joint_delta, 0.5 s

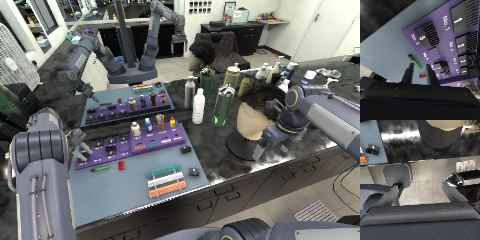R joints 2 -15 -21 107 -24 80 -21, 261 -419 244, 0 0 -100, 0 -100 0, 110. L joints -9 59 -49 55 34 91 30, 570 270 88, -21 -33 -92, 84 -55 0, 28. Torso joints 582. Base. Camera 53 -25 682, 71 -22 -67, -29 -96 0

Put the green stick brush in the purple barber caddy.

R500501500499500500500500 L555441543707684439594500 B500500500
